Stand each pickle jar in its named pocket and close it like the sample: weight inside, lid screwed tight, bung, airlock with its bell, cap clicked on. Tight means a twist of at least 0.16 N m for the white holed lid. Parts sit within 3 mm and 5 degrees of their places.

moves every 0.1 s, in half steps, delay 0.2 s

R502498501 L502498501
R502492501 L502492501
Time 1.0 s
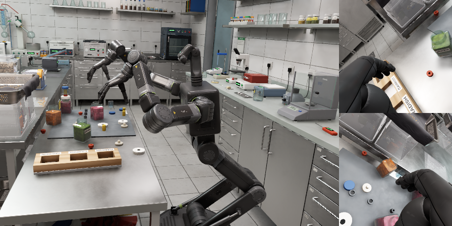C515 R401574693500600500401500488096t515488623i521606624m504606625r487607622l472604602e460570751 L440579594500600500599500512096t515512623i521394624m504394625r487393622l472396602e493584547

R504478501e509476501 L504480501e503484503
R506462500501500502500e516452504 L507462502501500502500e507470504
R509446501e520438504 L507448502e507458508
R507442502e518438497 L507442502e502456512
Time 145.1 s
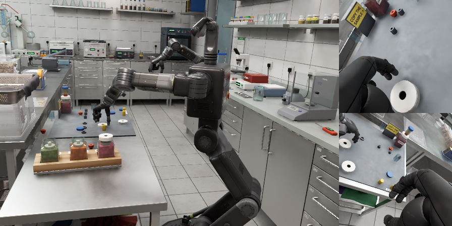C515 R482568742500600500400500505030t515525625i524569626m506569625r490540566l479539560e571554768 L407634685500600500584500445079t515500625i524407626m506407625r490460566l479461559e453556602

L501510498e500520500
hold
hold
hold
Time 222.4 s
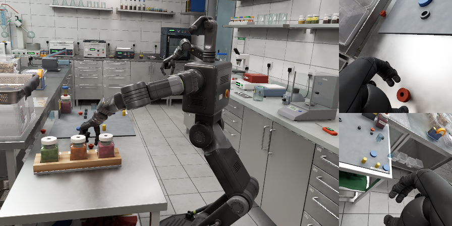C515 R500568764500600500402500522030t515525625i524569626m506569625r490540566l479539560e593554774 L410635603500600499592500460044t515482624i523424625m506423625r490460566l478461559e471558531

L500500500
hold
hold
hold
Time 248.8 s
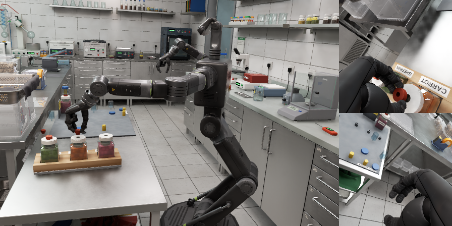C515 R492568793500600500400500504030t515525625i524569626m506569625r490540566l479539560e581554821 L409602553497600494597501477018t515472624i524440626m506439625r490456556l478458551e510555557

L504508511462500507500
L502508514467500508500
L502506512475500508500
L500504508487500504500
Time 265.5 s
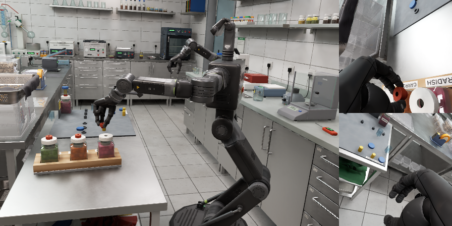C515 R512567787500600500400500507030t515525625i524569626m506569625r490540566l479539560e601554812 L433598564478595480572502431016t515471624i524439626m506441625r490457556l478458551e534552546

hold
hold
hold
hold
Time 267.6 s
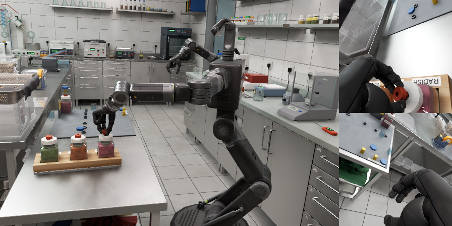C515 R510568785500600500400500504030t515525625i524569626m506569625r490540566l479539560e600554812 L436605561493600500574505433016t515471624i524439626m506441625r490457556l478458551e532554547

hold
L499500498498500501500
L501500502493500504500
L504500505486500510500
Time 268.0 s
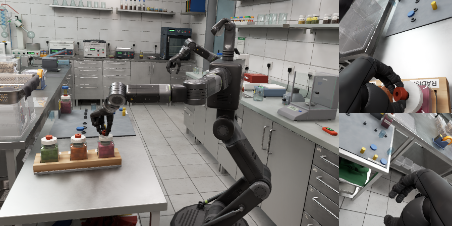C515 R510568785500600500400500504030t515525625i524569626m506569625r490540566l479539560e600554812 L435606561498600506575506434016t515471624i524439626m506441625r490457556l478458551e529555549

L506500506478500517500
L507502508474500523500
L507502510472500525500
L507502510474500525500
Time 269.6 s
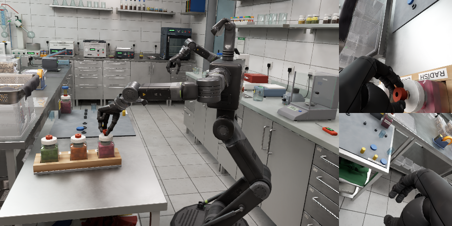C515 R510568785500600500400500504030t515525625i524569626m506569625r490540566l479539560e600554812 L437604562474594479573505432016t514471624i524440626m506441625r490457556l478458551e541551544

hold
hold
L498500499511498488500
L495504497523498478500
L493506496531500472500
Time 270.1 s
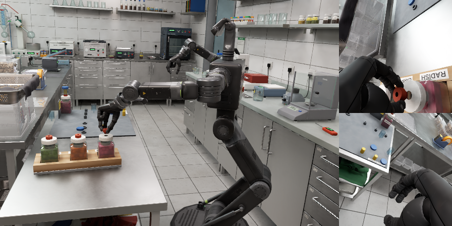C515 R510568785500600500400500504030t515525625i524569626m506569625r490540566l479539560e600554812 L437603562474594479573505432016t514471624i524440626m506441625r490457556l478458551e541551544

L490506495531500472500
L492504494526500477500
L494504495518500484500t503490498
L497502497510500491500
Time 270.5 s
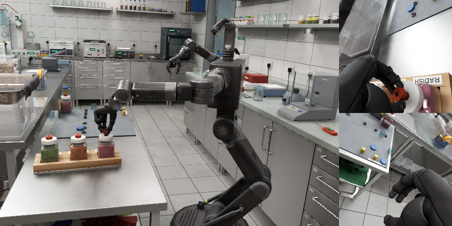C515 R510568785500600500400500504030t515525625i524569626m506569625r490540566l479539560e600554812 L436605562490599496574505433016t514471624i524440626m506441625r490457556l478458551e534554547

hold
L499500498
L500500500498500501500
L501500502494500506500
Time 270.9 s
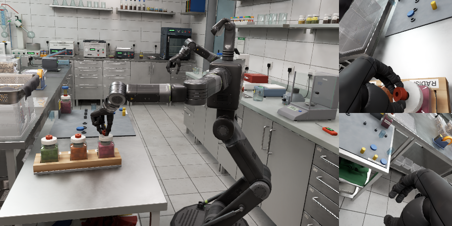C515 R510568785500600500400500504030t515525625i524569626m506569625r490540566l479539560e600554812 L436605561498600505575505434016t514471624i524439626m506441625r490457556l478458551e529555549

L502500506486500510500
L506502506480500517500
L507502508475500522500
L509502510472500525500
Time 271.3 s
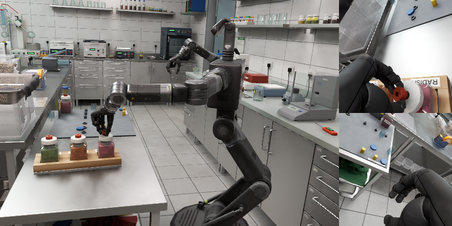C515 R510568785500600500400500504030t515525625i524569626m506569625r490540566l479539560e600554812 L435606561495600501574505433016t514471624i524439626m506441625r490457556l478458551e531555548

L507502510474500525500
L507502508481500519500
L504506507487502512500
hold
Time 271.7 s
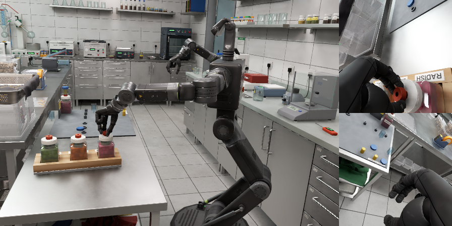C515 R510568785500600500400500504030t515525625i524569626m506569625r490540566l479539560e600554812 L436606562481597486574505433016t514471624i524439626m506441625r490457556l478458551e539552545

hold
hold
L500498500
L500490500
L498482501
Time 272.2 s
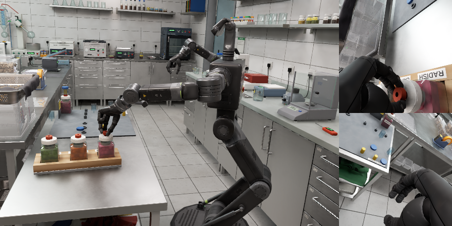C515 R511568785500600500400500504030t515525625i524569626m506569625r490540566l479539560e600554812 L437606562473594479573506432016t514471624i524440626m506441625r490457556l478458551e541551544

L498478501
L501484502
L501492502
hold
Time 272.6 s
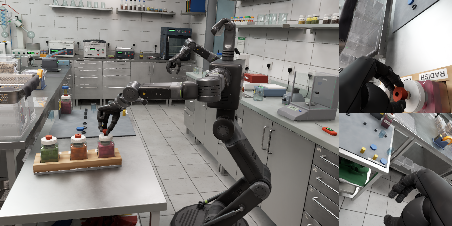C515 R510568785500600500400500504030t515525625i524569626m506569625r490540566l479539560e600554812 L437604562473594479573505432016t514471624i524439626m506441625r490457556l478458551e541551544

hold
hold
hold
L498500501506498494500
L496502499511500488500
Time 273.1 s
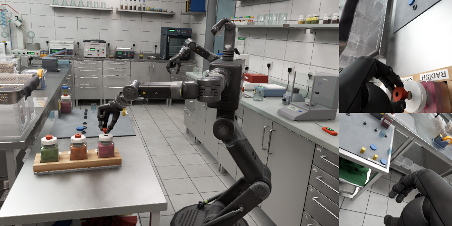C515 R510568785500600500400500504030t515525625i524569626m506569625r490540566l479539560e600554812 L437603562473594479573505432016t514471624i524439626m506441625r490457556l478458551e541551544

L493502498514500485500
L493502498516500483500
L494504495523500478500
L492506494526500475500
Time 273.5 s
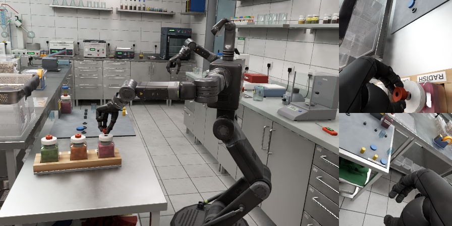C515 R510568785500600500400500504030t515525625i524569626m506569625r490540566l479539560e600554812 L436604562481597486574504432016t514471624i524439626m506441625r490457556l478458551e539552545

L492506494525500478500
L495506497520500483500
L497504497512500490500
hold
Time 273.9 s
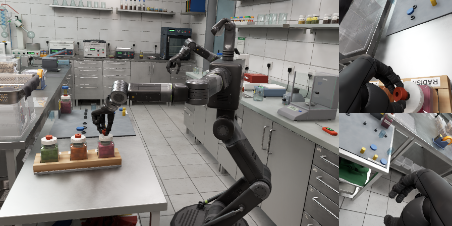C515 R510568785500600500400500504030t515525625i524569626m506569625r490540566l479539560e600554812 L435605561496600502574504433016t514471624i524439626m506441625r490457556l478458551e531555548

L498498499
L498498499496500501500
L501500502494500506500
L504500505486500510500
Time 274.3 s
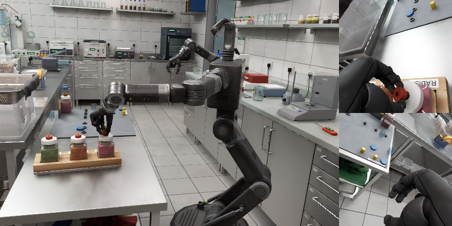C515 R510568785500600500400500504030t515525625i524569626m506569625r490540566l479539560e600554812 L435606561499600505574504433016t514471624i524439626m506441625r490457556l478458551e528556549

L506502506480498517500
L507502508474500523500
L509504510472500525500
L507506510474500523500
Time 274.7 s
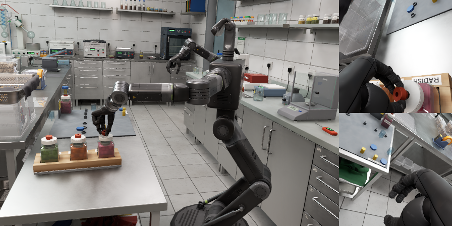C515 R510568785500600500400500504030t515525625i524569626m506569625r490540566l479539560e600554812 L435606561491599495574504433016t514471624i524439626m506441625r490457556l478458551e531554547

L507506508481500519500
L502508506487500512500
hold
L499506502
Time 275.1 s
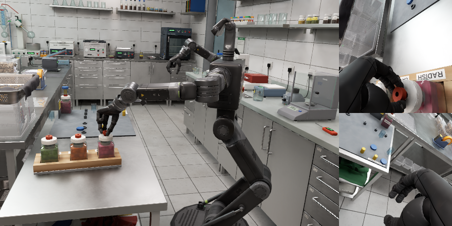C515 R511568785500600500400500504030t515525625i524569626m506569625r490540566l479539560e600554812 L436606562476595480574504432016t514471624i524439626m506441625r490457556l478458551e539552545

hold
hold
L498498501
L498492501
L498484501
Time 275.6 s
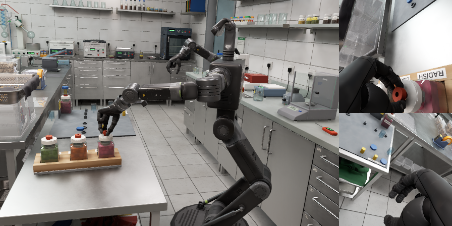C515 R511568785500600500400500504030t515525625i524569626m506569625r490540566l479539560e600554812 L436606562474594478574505433016t514471624i524440626m506441625r490457556l478458551e541551544

L498480501
L501484502
Lt504491498
hold
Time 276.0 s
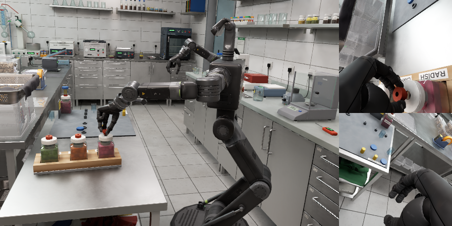C515 R510568785500600500400500504030t515525625i524569626m506569625r490540566l479539560e600554812 L436604562475594478574504432016t514471624i524439626m506441625r490457556l478458551e541551544

hold
hold
hold
L498500499506500492500
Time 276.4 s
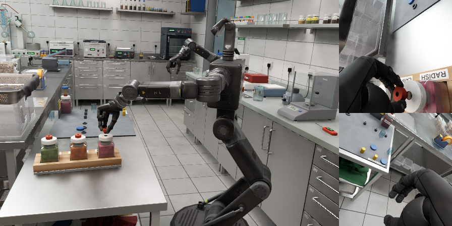C515 R510568785500600500400500504030t515525625i524569626m506569625r490540566l479539560e600554812 L436603562475594478574504432016t515471624i524439626m506441625r490457556l478458551e541551544

L497502497514500483500
L495502497518502478500
L495502497520500477500
L494504495524500476500
